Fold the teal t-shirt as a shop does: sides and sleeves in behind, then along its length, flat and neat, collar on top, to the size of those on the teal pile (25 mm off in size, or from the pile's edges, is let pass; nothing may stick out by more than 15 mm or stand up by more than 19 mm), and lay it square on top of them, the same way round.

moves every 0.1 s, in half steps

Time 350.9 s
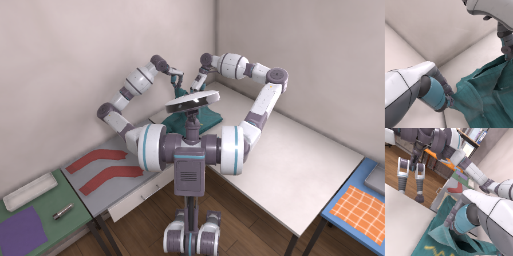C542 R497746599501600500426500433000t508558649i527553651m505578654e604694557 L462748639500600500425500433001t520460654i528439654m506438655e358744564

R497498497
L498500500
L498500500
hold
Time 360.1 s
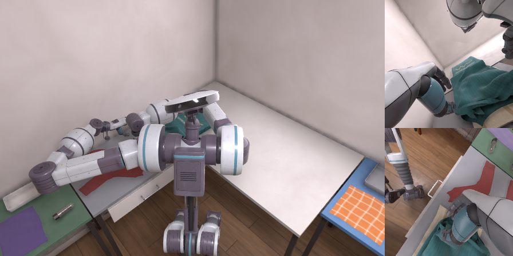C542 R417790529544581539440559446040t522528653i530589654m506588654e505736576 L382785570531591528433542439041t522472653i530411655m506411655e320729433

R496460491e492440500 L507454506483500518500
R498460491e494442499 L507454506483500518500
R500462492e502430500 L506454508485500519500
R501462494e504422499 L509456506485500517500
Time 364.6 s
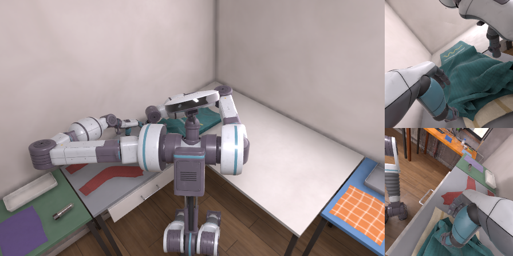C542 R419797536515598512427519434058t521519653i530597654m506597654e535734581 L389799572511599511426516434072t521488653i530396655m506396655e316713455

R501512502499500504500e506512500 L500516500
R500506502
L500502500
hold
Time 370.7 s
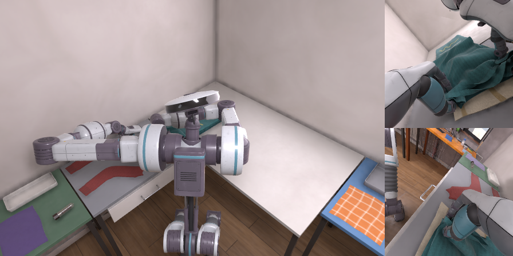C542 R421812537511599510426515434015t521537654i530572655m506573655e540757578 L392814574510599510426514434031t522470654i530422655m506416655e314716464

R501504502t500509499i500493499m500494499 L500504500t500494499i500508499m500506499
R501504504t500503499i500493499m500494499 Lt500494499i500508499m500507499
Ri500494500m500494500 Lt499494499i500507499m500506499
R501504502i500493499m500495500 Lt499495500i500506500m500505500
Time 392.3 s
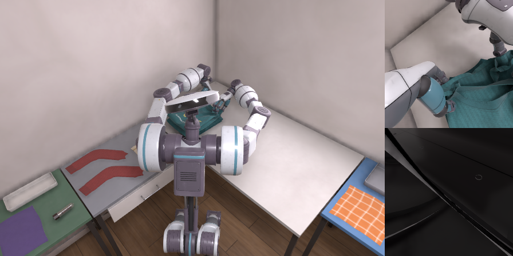C542 R533800630454578458441438448034t522529653i530585655m506583654e590763564 L503803667454578458442438448034t521470653i530414654m506417654e441739591

R507500506505500497500 L506500508505500495500i500499500
R510502509505500495500 L510500509505500495500
R514500512506500493500 L514498512508500492500
R515498514508500492500 L517494513511500488500
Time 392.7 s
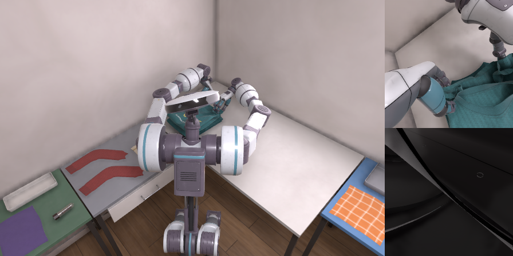C542 R535800632458582462439443445036t521530653i530586654m506587654e590761565 L506803670458583463438444445037t521471653i530413654m506414654e439739591

R517498515511500488500 L517490516514500485500
R520492517512500486500e507468506 L517484516515500483500e467496502
R522486520514500485500 L517478516515500481500
R520482517515500483500 L514466512515500483500
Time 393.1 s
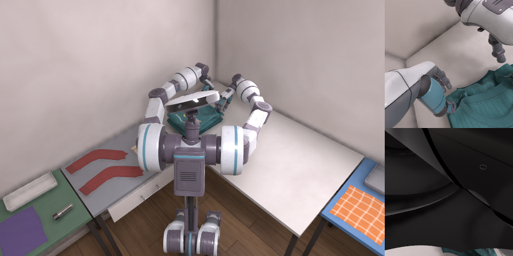C542 R540799636466589469434454441036t521530653i530586654m506587654e592755566 L510800674469591472432458439037t521471653i530413654m506414654e433739592

R515476514515500483500 L509460506514500485500
R512468511514500487500 L505452505511500488500
R508460508511500488500 L500450502506500491500
R505460503511500488500 L499450498504500493500
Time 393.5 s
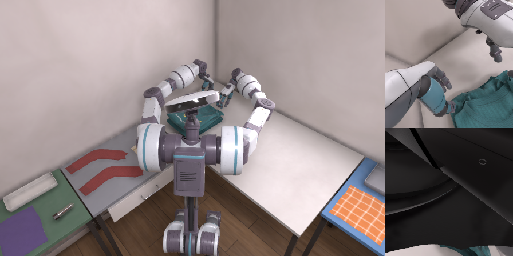C542 R543792639475594477430467437036t521530653i530586654m506587654e595749565 L511790675476595478430467437037t521471653i530413654m506414654e426737592

R504460501509500488500 L493450496503500495500e473476500
R501462496509502490500 L485450494503500497500
R502466492508506492500e532474487 L479450493503500497500
R505468487508510494500 L475454492
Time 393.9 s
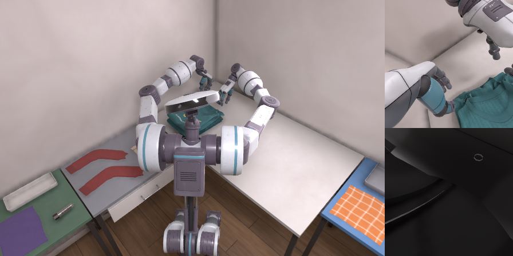C542 R543785638482597484426476437036t521530653i530586654m506587654e600744564 L508780674478596481429471436037t521471653i530413654m506414654e420732591

R505468481506512493500 L476452490500500498500
R508470475506516493500 L474454487500500498500
R509470473506520493500 L472458487
R509472471506522493500 L472462487500500500500
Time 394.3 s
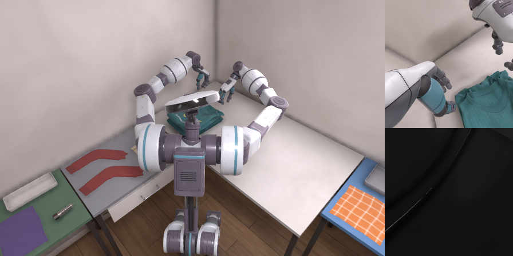C542 R545779634486599490418483445036t521530653i530586654m506587654e611741557 L503771672479596482428472436037t521471653i530413654m506414654e413729590

R510474469506522493500 L473464485e470480495
R510474469503522495500 L475468484e469482492
R510474469503524495500 L473468485e471486493
R507476471504522493500 L471472483e469486492
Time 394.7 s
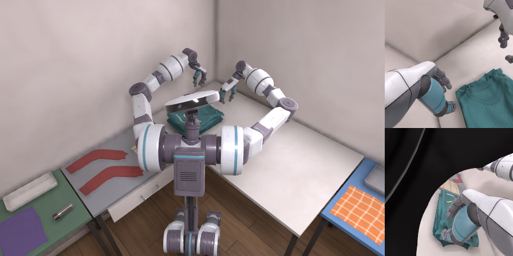C542 R547773627492600496408491461036t521530653i530586654m506587654e621738548 L497763668479596482428473436037t521471653i530413654m506414654e406726589

R507480473504520493500 L468472480
R504478476504520493500e533480467 L468470480
R504478474502520492500e530476468 L466470479
R502478474502520490500 L467472475
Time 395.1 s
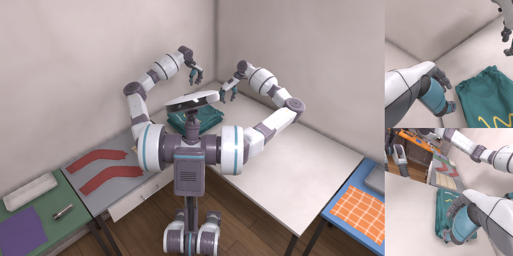C542 R548769622498600499403498474036t521530653i530586654m506587654e628734541 L490757663479596482429473436037t521471653i530413654m506414654e399723587

R502482474502520490500 L465476475498500501500
R500478473502520492500 L463476474
R500480473502520492500 L461476474498500501500
R498482473502522492500 L460478471
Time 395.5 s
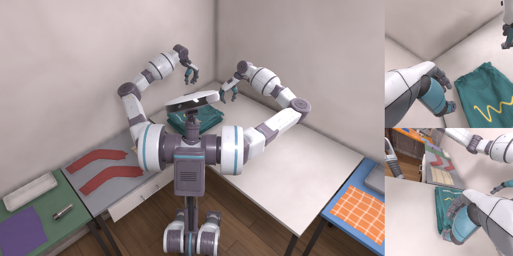C542 R549765617505600500401505487036t521530653i530586654m506587654e633730536 L483753659479596481429472436037t521471653i530413654m506414654e390722584

R499482471500522490500 L460480470498500501500
R499482471500522490500 L458482469
R497484472500520492500 L459482467497500503500
R496488474500520492500 L462486470495500503500
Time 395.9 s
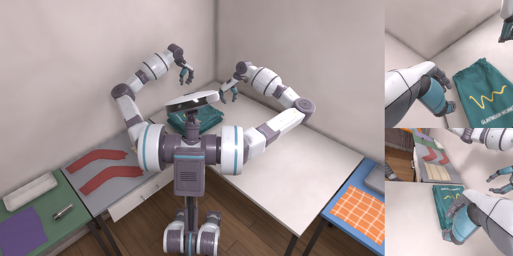C542 R548761610513599499401513505036t521530653i530586654m506587654e637727531 L473748651477595480429470436037t521471653i530413654m506414654e382721580

R498488477500518494500e513482483 L467488473
R499490481499514496500e510482486 L472492479498500501500e476492488
R499492485499512496500 L476494482497500503500
R499494489499510496500 L481494485
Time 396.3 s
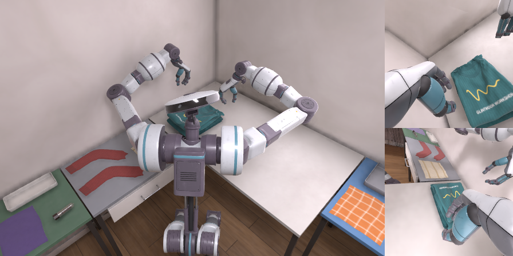C542 R548759606517599497403517515036t521530653i530586654m506587654e639724528 L468746646476595479429468437037t521471653i530413654m506414654e376720577

R500498492 L486500488
R499498496500502498500
hold
hold
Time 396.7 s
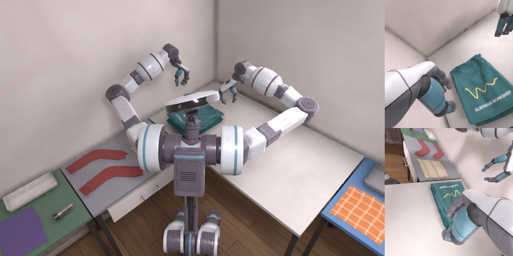C542 R548759605518598497403518517036t521530653i530586654m506587654e639723528 L466746646476595478430467437037t521471653i530413654m506414654e375720576

hold
R499500504500498502500 L503504503
R496502507500494502500 L509506506
R495506511501490504500 L516510512
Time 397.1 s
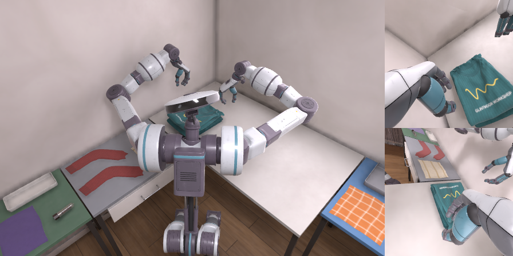C542 R547759606517599497402517514036t521530653i530586654m506587654e639723528 L468747646476595478430467437037t521471653i530413654m506414654e376720577

R493508513501486504500 L519512515
R492510517499482504500 L525516516500500502500
R489510520499478506500 L531518518
R486514523500474508500 L534522523
